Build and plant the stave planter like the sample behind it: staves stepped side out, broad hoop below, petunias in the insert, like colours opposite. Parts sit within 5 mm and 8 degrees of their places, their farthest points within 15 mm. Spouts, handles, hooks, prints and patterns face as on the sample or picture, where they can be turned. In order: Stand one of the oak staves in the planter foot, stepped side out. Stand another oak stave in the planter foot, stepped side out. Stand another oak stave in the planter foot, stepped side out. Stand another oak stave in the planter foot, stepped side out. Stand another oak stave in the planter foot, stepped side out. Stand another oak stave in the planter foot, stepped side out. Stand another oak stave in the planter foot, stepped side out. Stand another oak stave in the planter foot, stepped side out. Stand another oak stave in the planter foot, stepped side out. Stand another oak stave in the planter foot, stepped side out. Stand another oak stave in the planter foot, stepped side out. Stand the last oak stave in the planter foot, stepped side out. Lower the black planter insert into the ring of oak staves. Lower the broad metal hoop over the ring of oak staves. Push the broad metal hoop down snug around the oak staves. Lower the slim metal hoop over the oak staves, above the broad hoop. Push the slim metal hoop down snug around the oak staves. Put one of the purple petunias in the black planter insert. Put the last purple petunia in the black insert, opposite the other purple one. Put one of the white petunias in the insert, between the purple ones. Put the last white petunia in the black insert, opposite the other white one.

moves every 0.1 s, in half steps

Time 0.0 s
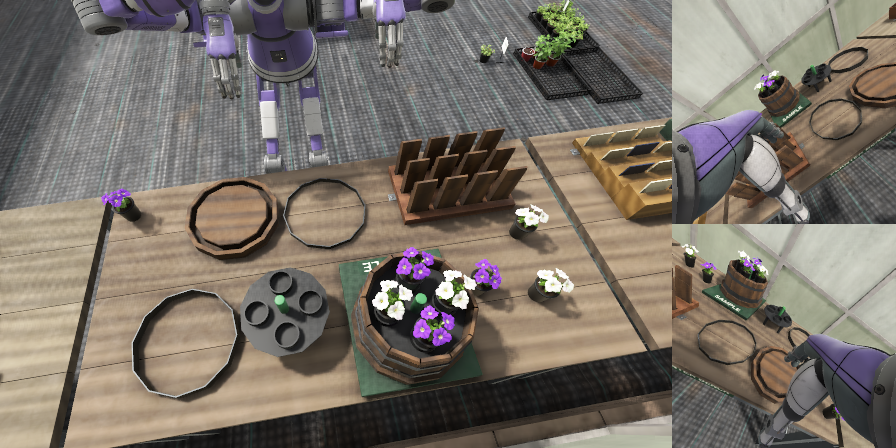C559 R433635438500600500508500400096t515488623i521606624m504606625r487607622e357603460 L525627453500600500492500600096t515512623i521394624m504394625r487393622e569624516

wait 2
R500502500 L500502500
Re498494501 Le502494506
Re498490501 Le503490510
Re498488499 Le501488512
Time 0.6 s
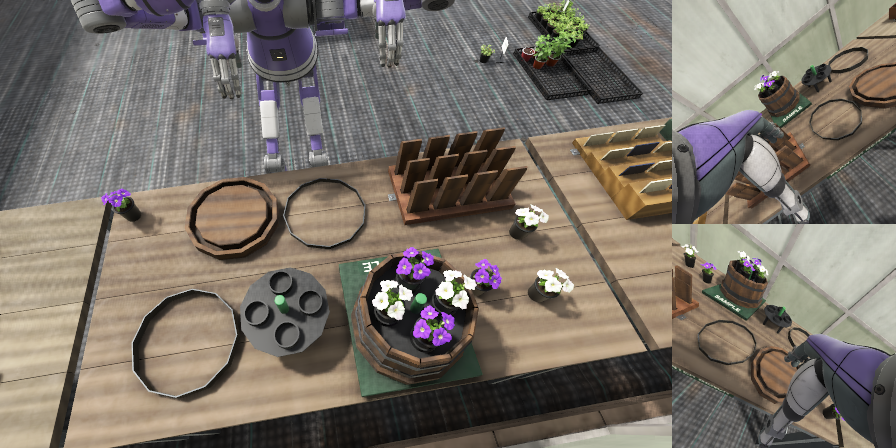C559 R433635438500600500508500400096t515488623i521606624m504606625r487607622e357602460 L525627453500600500492500600096t515512623i521394624m504394625r487393622e569623517

Re498488499 Le502488514
R500502500e496484501 Le503484516
Re496482501 L500502500e503480518
R500502500e496480499 Le502478520
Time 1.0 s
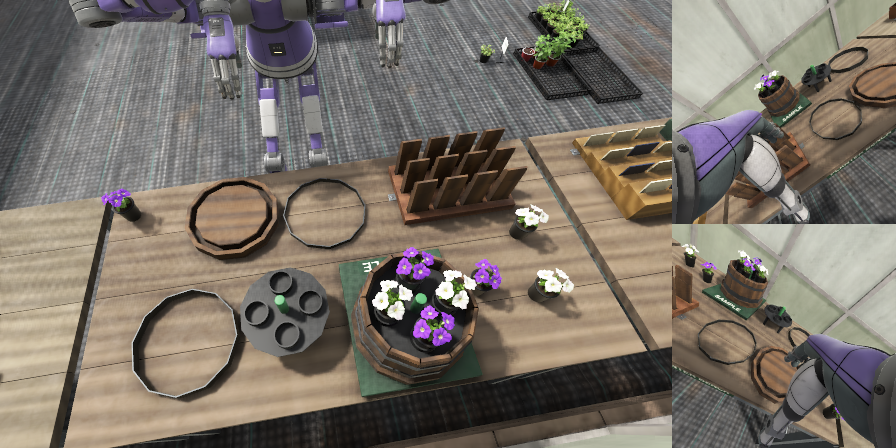C559 R433635438500600500508500400096t515488623i521606624m504606625r487607622e356599460 L525627453500600500492500600096t515512623i521394624m504394625r487393622e570620520

R499502498e496478501 Le502474522
Re496478501 Le502474522
Re498478501 L500502500e502474520
Re499474502 Le500470523
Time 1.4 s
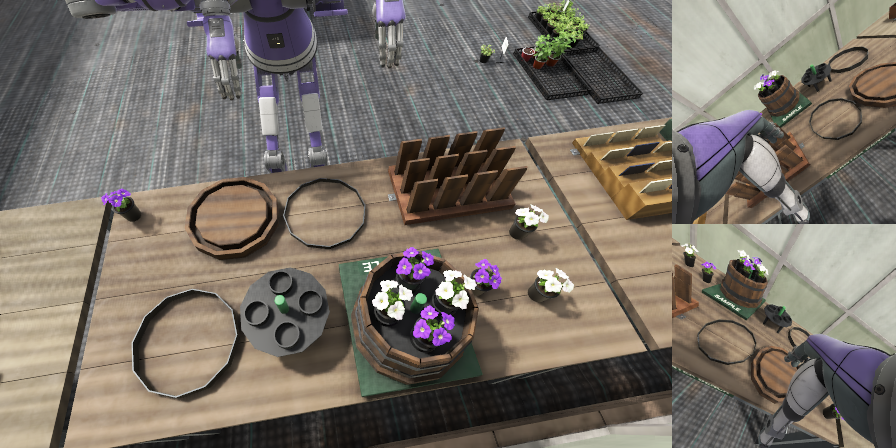C559 R433635438500600500508500400096t515488623i521606624m504606625r487607622e355594460 L525627453500600500492500600096t515512623i521394624m504394625r487393622e570614524

Re499474502 Le500468523
Re499474504 Le500466521
Re499474504 Le500466521
Re500474506 Le500464521
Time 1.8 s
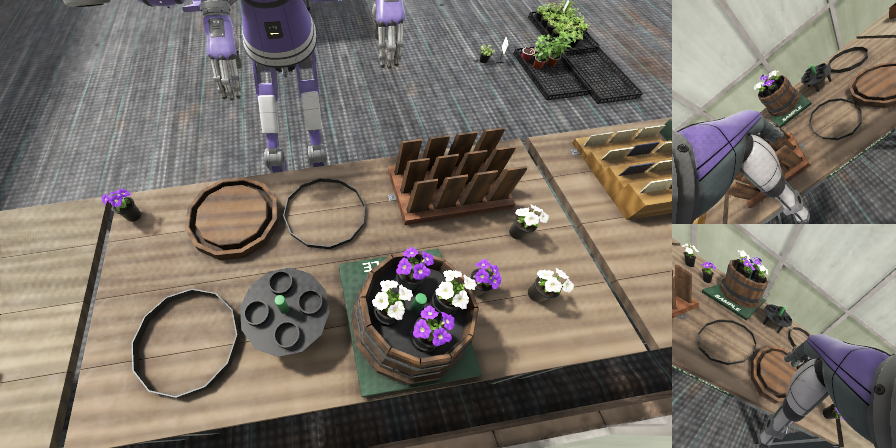C559 R433636438500600500508500400096t515488623i521606624m504606625r487607622e355588461 L525628453500600500492500600096t515512623i521394624m504394625r487393622e570607529

Re500472508 Le499462519
Re500472508 Le499462517
R500500500e501472510 Le499460517
Re501474512 L500500500e498462515
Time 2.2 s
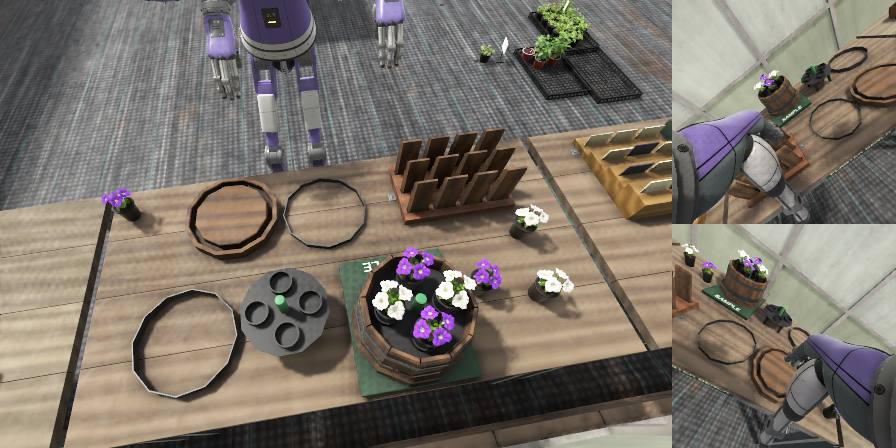C559 R433635438500600500508500400096t515488623i521606624m504606625r487607622e355582463 L525628453500600500492500600096t515512623i521394624m504394625r487393622e570598533

Re501478510 L500498500e499470511
R500500500e502484508 Le498478507
Re500488508 L500498500e500482506
R500494500 L500494500e499486504
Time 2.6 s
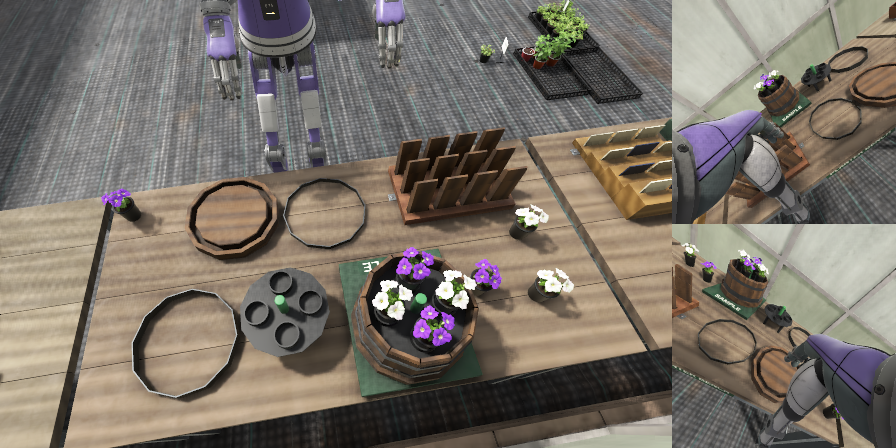C559 R433635438500600500508500400096t515488623i521606624m504606625r487607622e356578465 L525628453500600500492500600096t515512623i521394624m504394625r487393622e570593535

Le499492502
hold
hold
hold
L500498500
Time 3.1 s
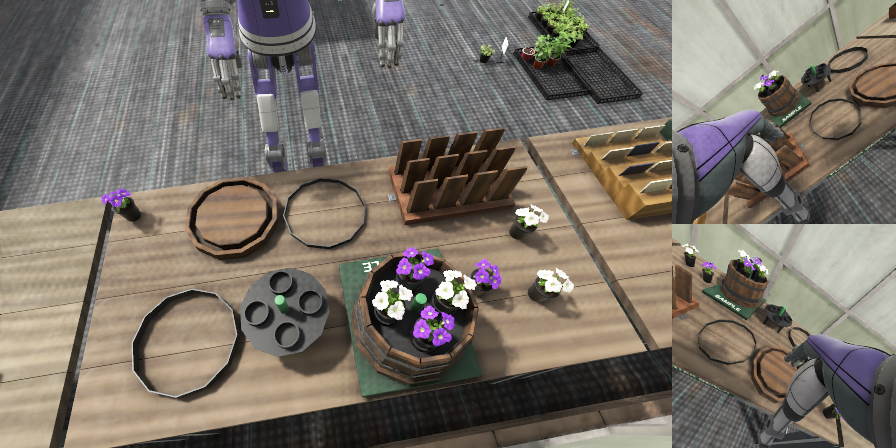C559 R433635438500600500508500400096t515488623i521606624m504606625r487607622e356577466 L525627453500600500492500600096t515512623i521394624m504394625r487393622e570592535

hold
hold
L501500502502502499500
L502502501505506496500
L504506501508512493500
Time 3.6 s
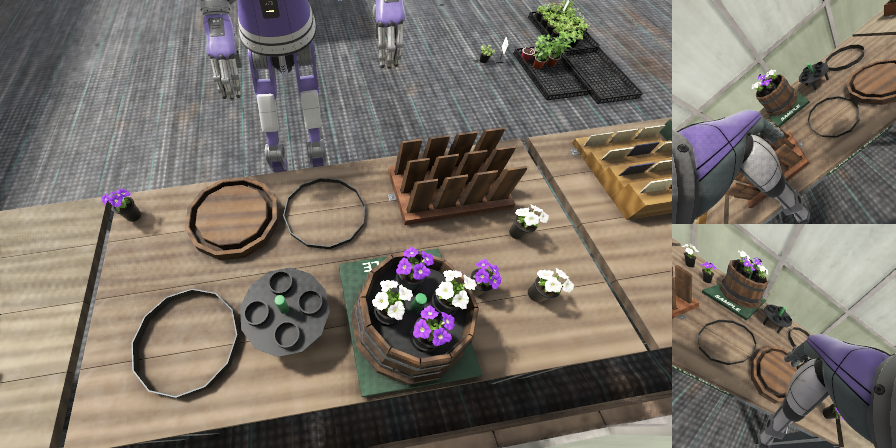C559 R433635438500600500508500400096t515488623i521606624m504606625r487607622e356577466 L525628453502600503495497600096t515512623i521394624m504394625r487393622e570592535

L504512501512518492500
L504516501516524491500
L505516503519530488500
L505516503521536488500
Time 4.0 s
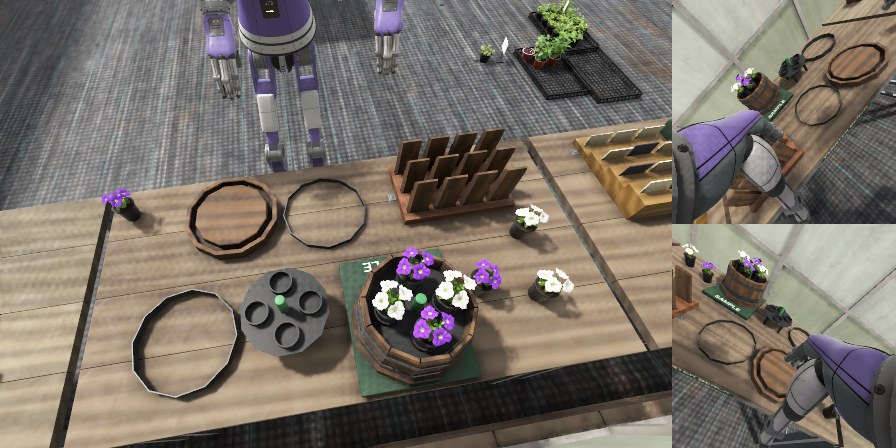C559 R433635438500600500508500400096t515488623i521606624m504606625r487607622e356577466 L527631454511598514514484598096t515512623i521394624m504394625r487393622e569591531

L505518503526542488500
L505518503526546490500
L505516503527552492500
L502514501526558497500
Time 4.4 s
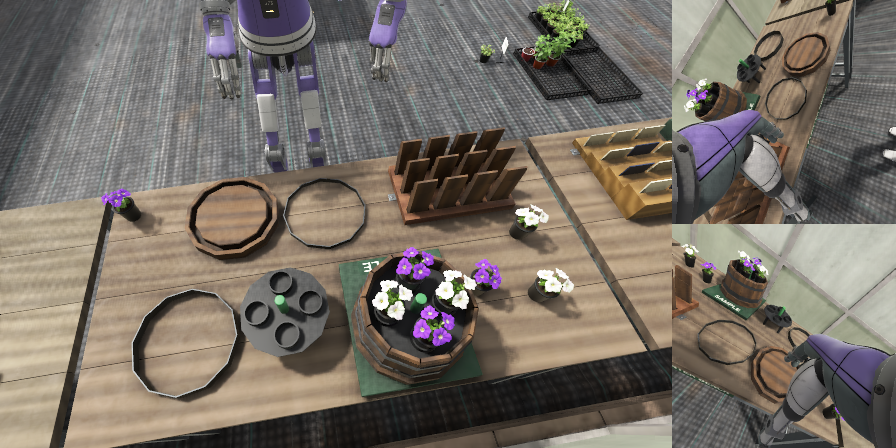C559 R433635438500600500508500400096t515488623i521606624m504606625r487607622e356577466 L528635455526593527546464581096t515512623i521394624m504394625r487393622e568589524

L500512500525562499500e491486461
L499510496522564504500e488484460
L498508494521566508500e489488462
L494506493518568511500e486490460
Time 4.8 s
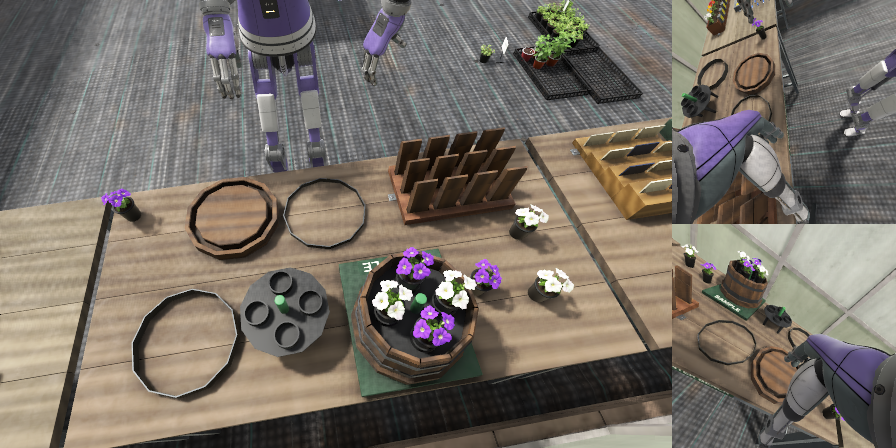C559 R433635438500600500508500400096t515488623i521606624m504606625r487607622e356577466 L528637454535590527579456542096t515512623i521394624m504394625r487393622e566586515

L492504488513566515500e483492457
L489500484510564520500e481488458
L487504485509562522500e483494461
L484500482503560526500e483496463
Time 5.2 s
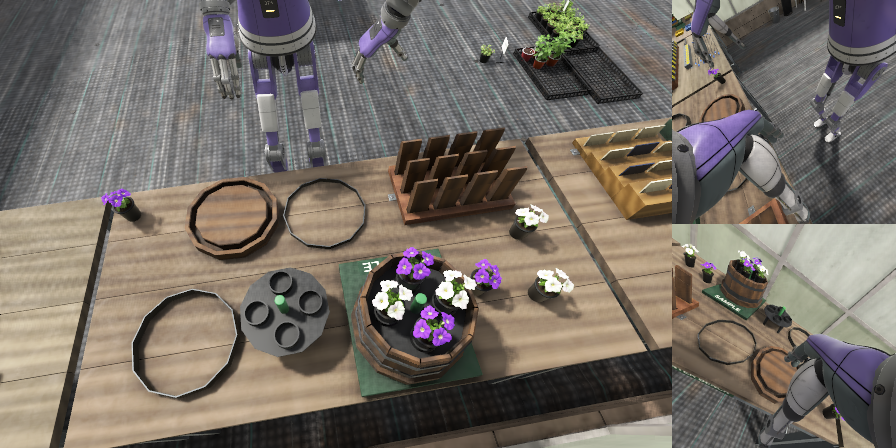C559 R433635438500600500508500400096t515488623i521606624m504606625r487607622e356577466 L525638451531593517595469496096t515512623i521394624m504394625r487393622e562584506

L482498482500554527500e485496469
L482496482498548528500e482492468
L482494480496544528500e483494472
L482496480495538524500e484498473
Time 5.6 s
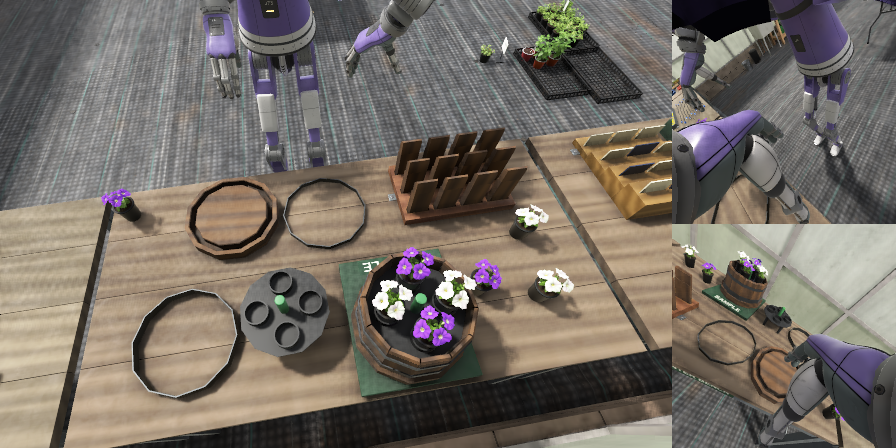C559 R433635438500600500508500400096t515488623i521606624m504606625r487607622e356577466 L520637446515599507592488463096t515512623i521394624m504394625r487393622e558583499

R500502500 L485498484496532522500e485498477
L485494486494528521500e489496482
L488500489494522516500e492502488
L491498492495514512500e495502491
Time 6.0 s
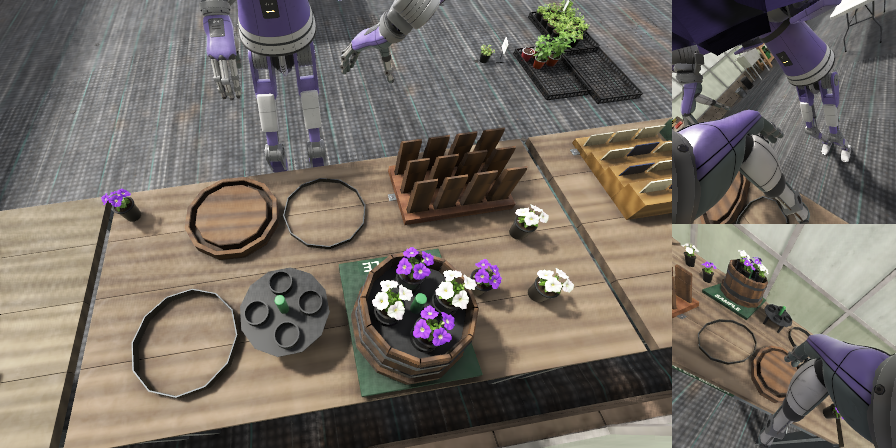C559 R433635438500600500508500400096t515488623i521606624m504606625r487607622e356577466 L517637443502600501584499446096t515512623i521394624m504394625r487393622e556583495

L494496493496508507500e496498495
Le497498497
hold
hold
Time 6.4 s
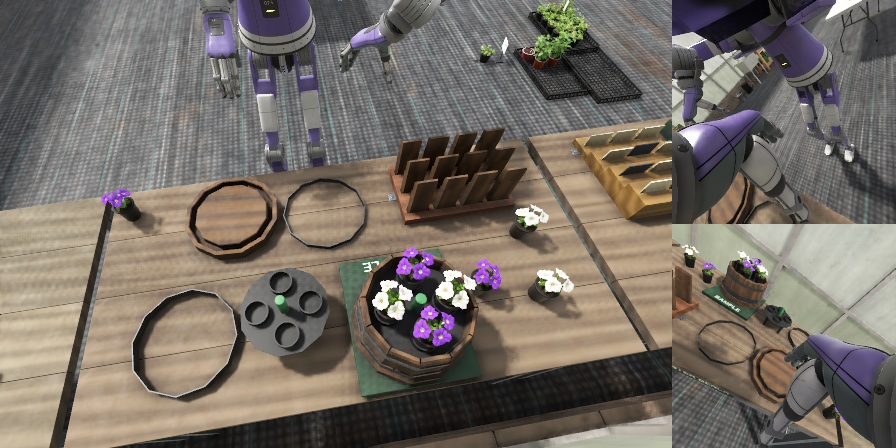C559 R433635438500600500508500400096t515488623i521606624m504606625r487607622e356577466 L516636443500600500583500444096t515512623i521394624m504394625r487393622e555583495

hold
hold
hold
R501502504502500499500
R502506508508502498500
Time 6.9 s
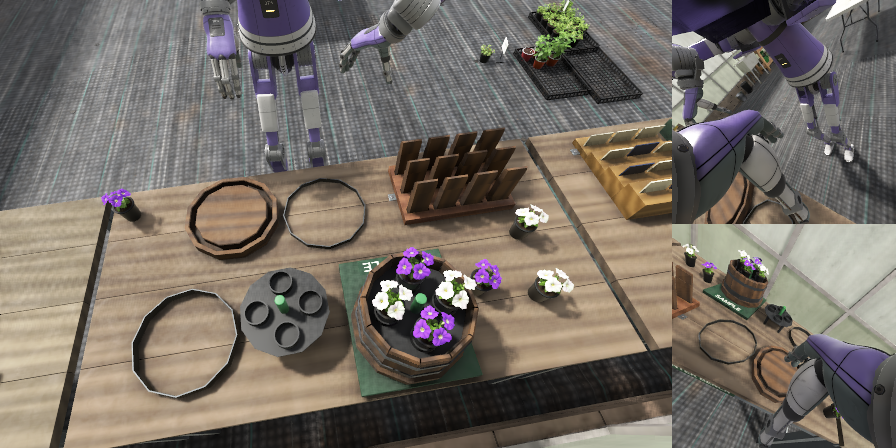C559 R433635438500600501508501400096t515488623i521606624m504606625r487607622e356577466 L516637443500600500583500444096t515512623i521394624m504394625r487393622e555583495

R501510512511502495500
R503512516515502494500
R504516522521504492500e494502502
R505516526524506489500e495498504
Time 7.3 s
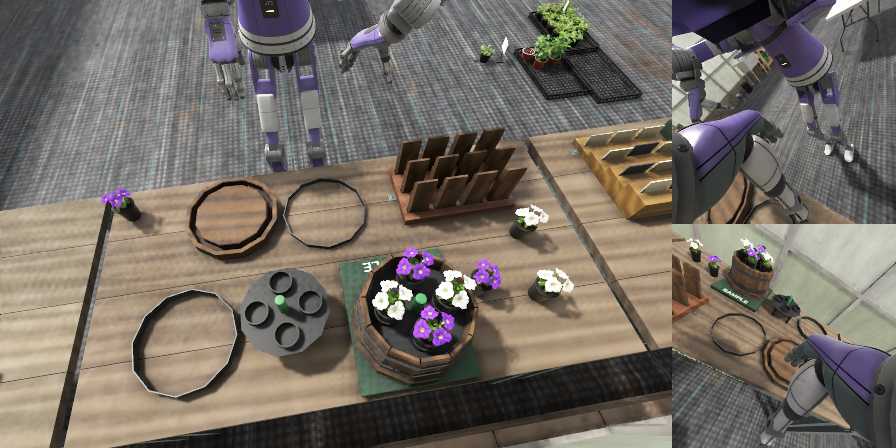C559 R434639443506599514505514401096t515488623i521606624m504606625r487607622e355578466 L516637443500600500583500444096t515512623i521394624m504394625r487393622e555583495

R507516531528508488500e493500504
R511514536532508487500e493504504
R513512538535510484500e491506505
R516508541538512481500e489506505
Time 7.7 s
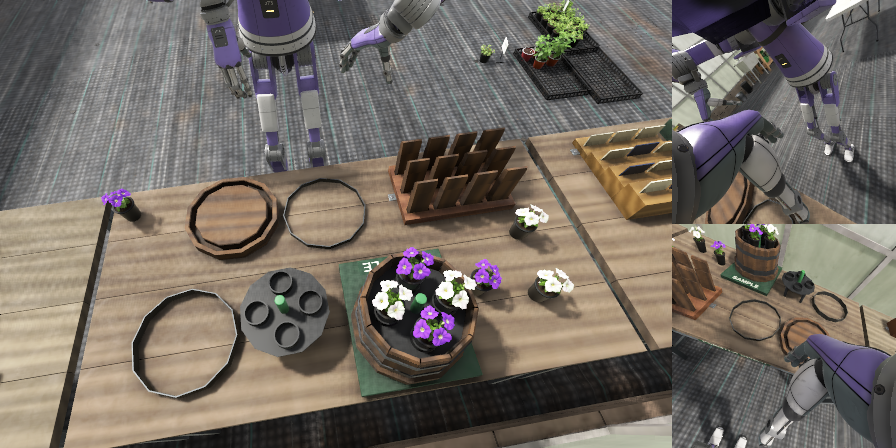C559 R437641452519591537502537407096t515488623i521606624m504606625r487607622e353579467 L516637443500600500583500444096t515512623i521394624m504394625r487393622e555583495

R521504544543516477500e487508506
R525496545545518475500e486508508
R529488542546522472500e486508508
R531478537547526470500e484510509
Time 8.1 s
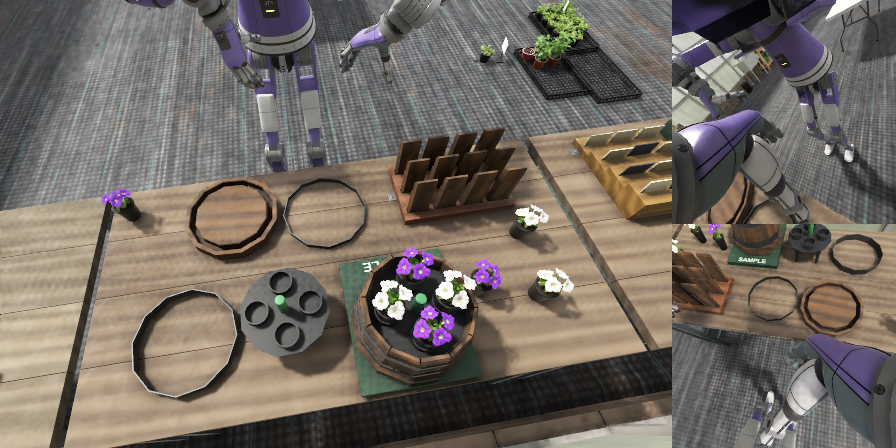C559 R444639462543568560499566425096t515488623i521606624m504606625r487607622e350580469 L516637443500600500583500444096t515512623i521394624m504394625r487393622e555583495

R534468532551528468500e484510509
R537456520553532466500e484508511
R540448507556538465500e484510511
R538442493556542465500e484512511
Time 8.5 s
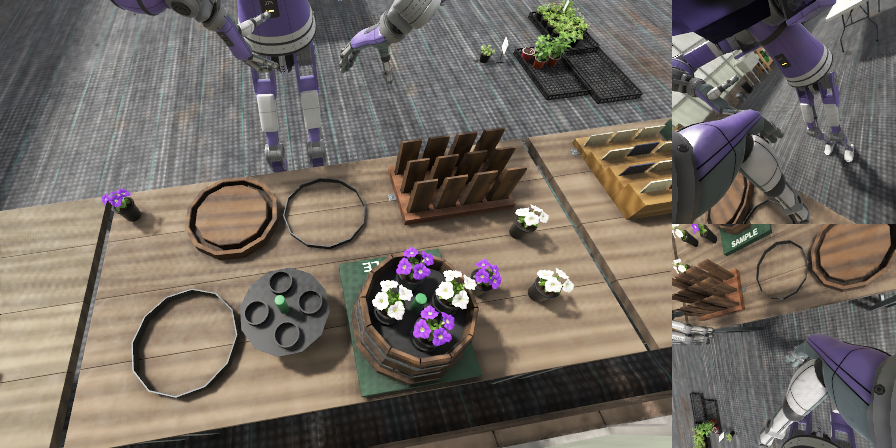C559 R454627466572527564504590457096t515488623i521606624m504606625r487607622e347582471 L516636443500600500583500444096t515512623i521394624m504394625r487393622e555583495

R534432475558546462500e481512512
R527430457560550462500e479512514
R517432437560554462500e481514514
R507432417562558463500e480510516
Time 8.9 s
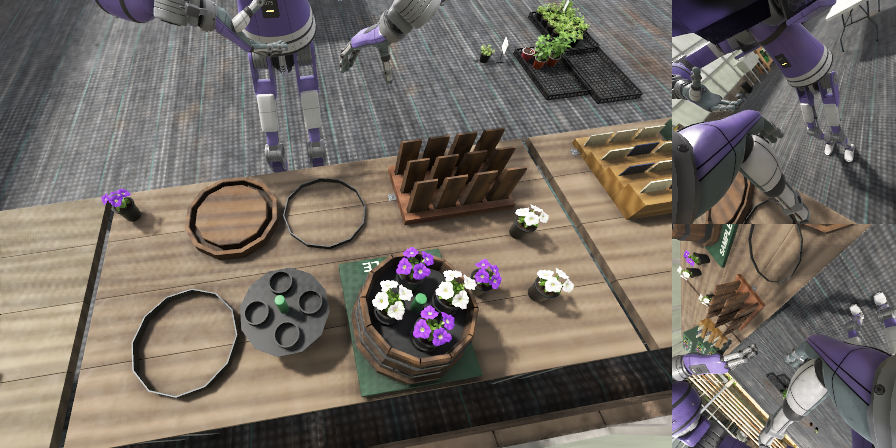C559 R460610453593481532522597495096t515488623i521606624m504606625r487607622e344584473 L516636443500600500583500444096t515512623i521394624m504394625r487393622e555583495

R492444400565562465500e483518513
R476452388565564465500e482512516
R458470379566564468500e482512516
R442484371566566470500e482512518
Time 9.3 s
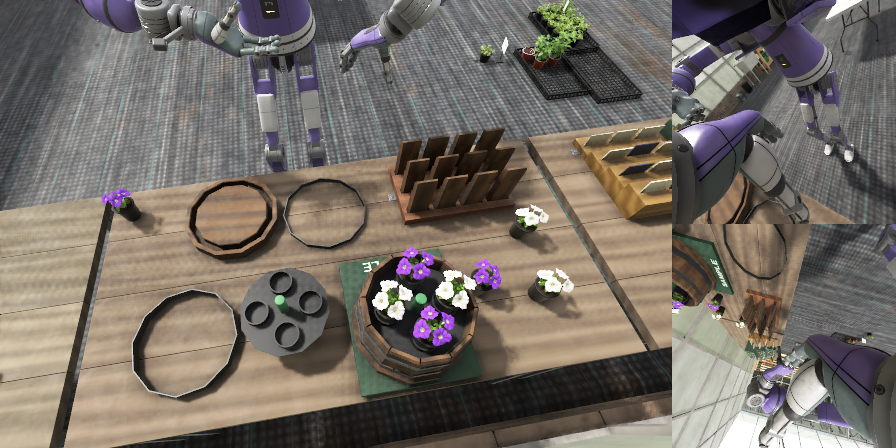C559 R453600425585456470550583523096t515488623i521606624m504606625r487607622e340587477 L516636443500600500583500444096t515512623i521394624m504394625r487393622e555583495

R426506374569568472500e482512518
R412528382569566474500e482512518
R397548390574566474500e484514517
R392560407574564474500e483512520
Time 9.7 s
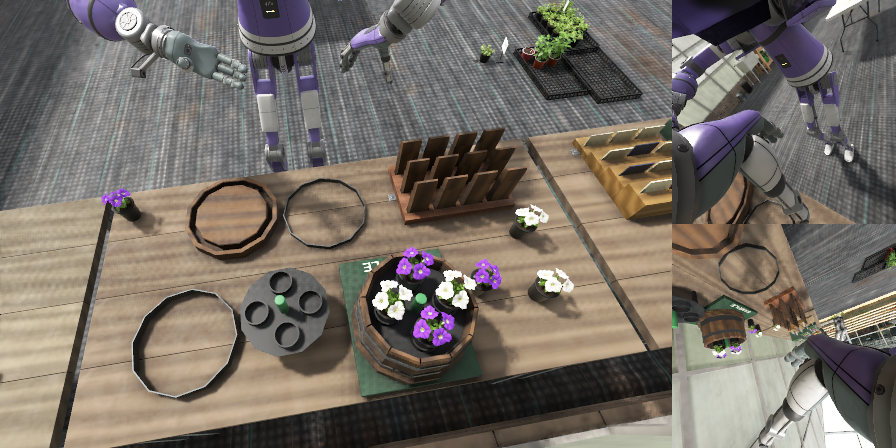C559 R431608398549474417578556528096t515488623i521606624m504606625r487607622e336589480 L516636442500600500583500444096t515512623i521394624m504394625r487393622e555583495

R387576427574562476500
R384590446575560478500
R393584469571554479500e485510519
R402580487567548480500e485512519
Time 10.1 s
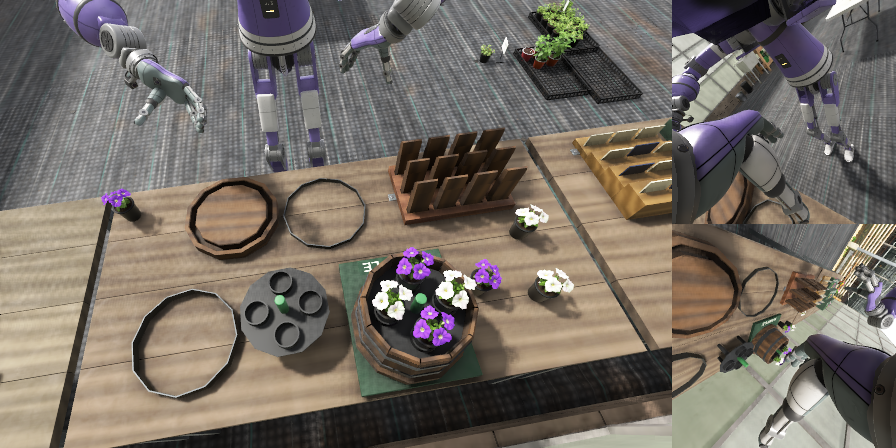C559 R405628388507521403595529513096t515488623i521606624m504606625r487607622e333591485 L516637443500600500583500444096t515512623i521394624m504394625r487393622e555583495

R418570503561540482500e487508518
R427556513558536483500e490504515
R442544523554528486500
R453542532554518493500
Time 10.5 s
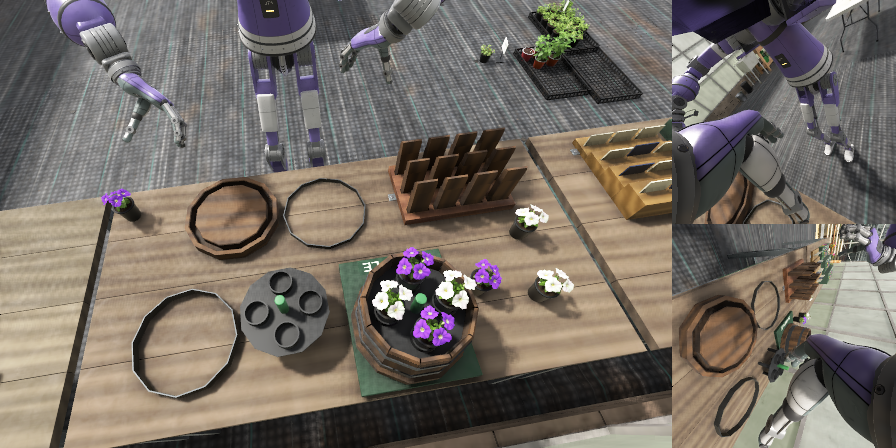C559 R389642392490560421599516499096t515488623i521606624m504606625r487607622e330592488 L516637443500600500583500444096t515512623i521394624m504394625r487393622e555583495

R471538542554506501500
R483530549552496508500
R492520552549486511500e513484482
R497510553545480512500e517478478
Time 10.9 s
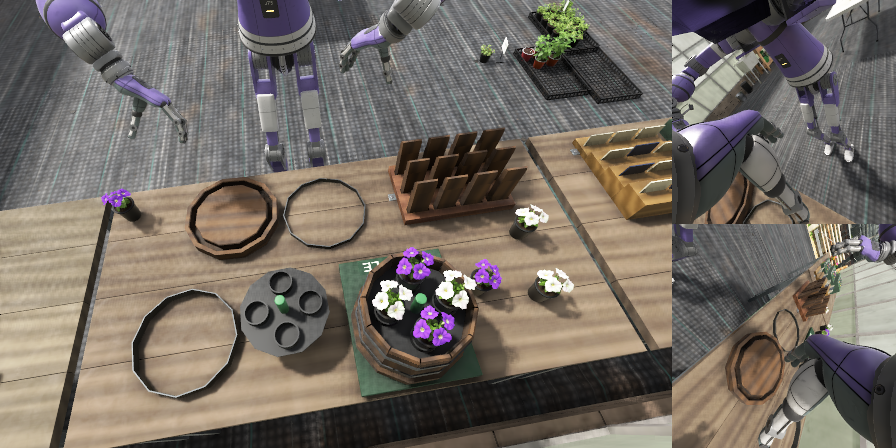C559 R386649405489585449597519511096t515488623i521606624m504606625r487607622e331591487 L516637443500600500583500444096t515512623i521394624m504394625r487393622e555583495

R501500554541478511500
R502492551538476508500
R502486549535476505500
R502480549532476503500e514482483
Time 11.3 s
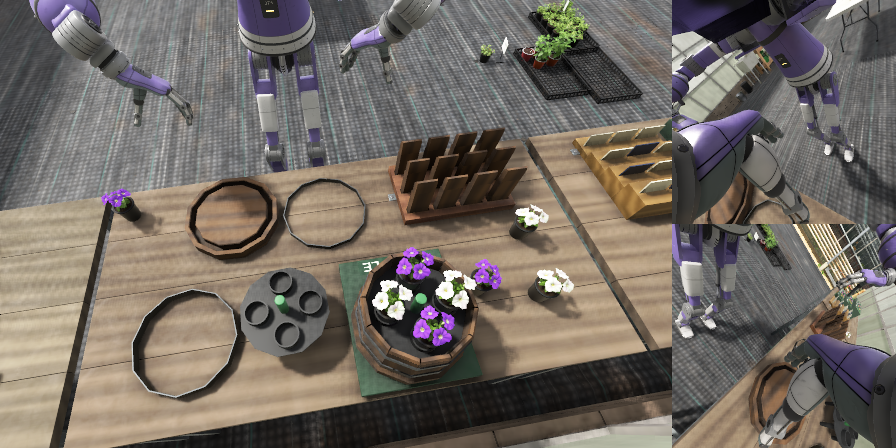C559 R386647417492596471592518534096t515488623i521606624m504606625r487607622e334588483 L516637443500600500583500444096t515512623i521394624m504394625r487393622e555583495

R500478544530478502500e514480485
R502474541527478498500e513484488
R502474535522480498500
R501478531520480498500
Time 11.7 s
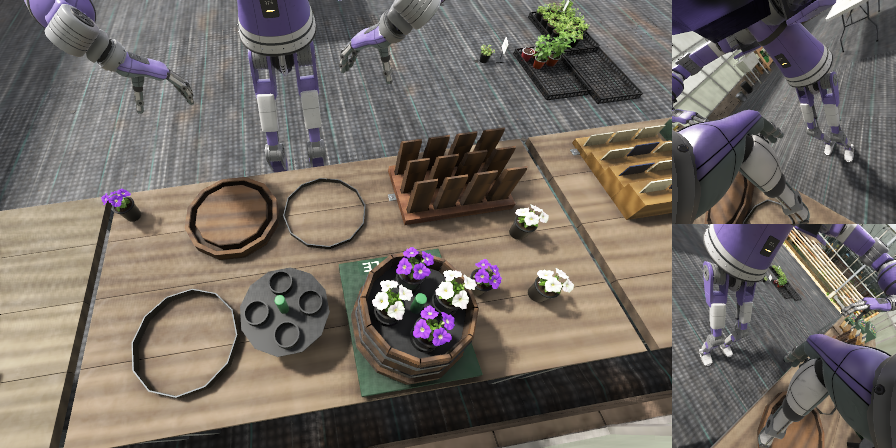C559 R387642426497599489586509551096t515488623i521606624m504606625r487607622e337584481 L516637443500600500583500444096t515512623i521394624m504394625r487393622e555583495

R501478525516484497500
R500478523513486496500
R499482519512488497500e507490494
R500488513508492500500
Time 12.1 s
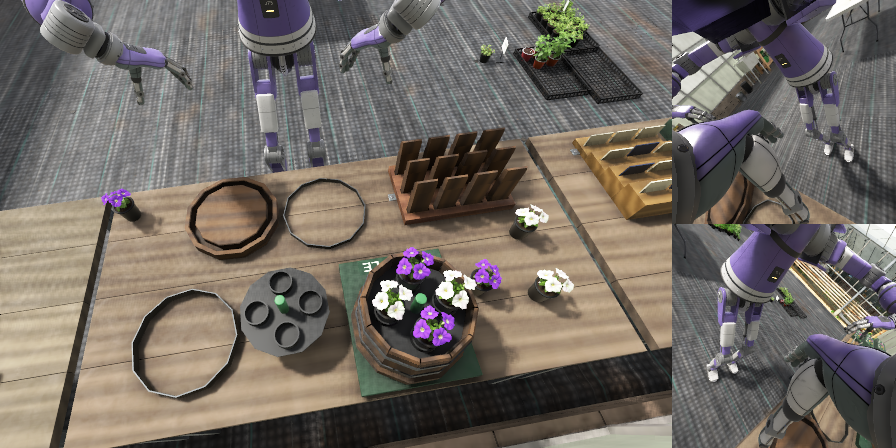C559 R387637431500600498580501560096t515488623i521606624m504606625r487607622e338583479 L516637443500600500583500444096t515512623i521394624m504394625r487393622e555583495

R500490508506494500500
hold
hold
hold
B501502501
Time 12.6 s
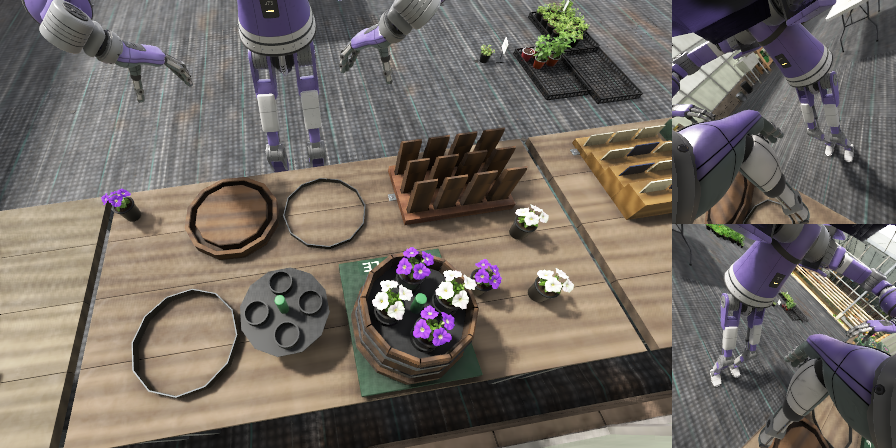C559 R387636432500600500579500562096t515488623i521606624m504606625r487607622e339583479 L516636443500600500583500444096t515512623i521394624m504394625r487393622e555583495

B505506502
B509511503
R503500497500500500500 B514515505
B518520507
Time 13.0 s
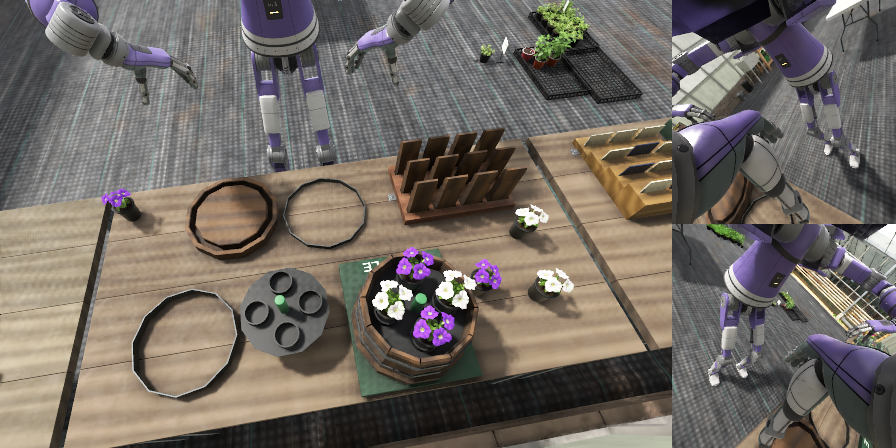C559 R392636429500600500578500562096t515488623i521606624m504606625r487607622e344583474 L522636440500600500584500445096t515512623i521394624m504394625r487393622e560583492

B521525508
B524528509
B527532510
B529534511
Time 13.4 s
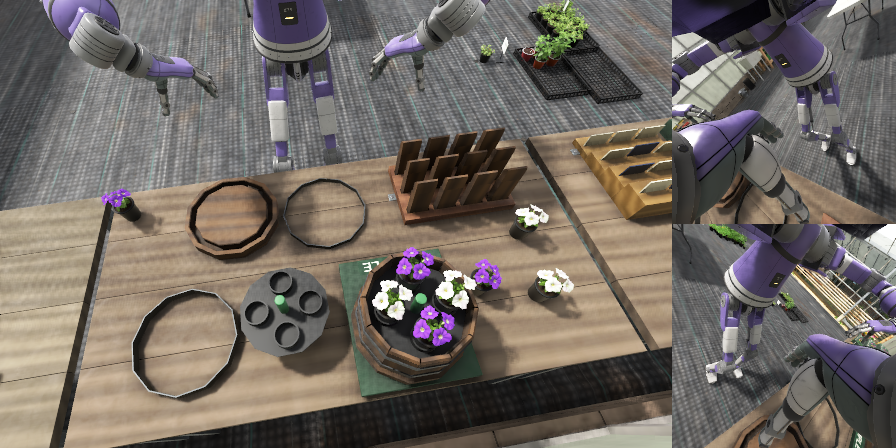C559 R408636418500600500576500564096t515488623i521606624m504606625r487607622e358583462 L537636433500600500585500447096t515512623i521394624m504394625r487393622e575583486

B530536512
B531536512
B531537512
B531536512
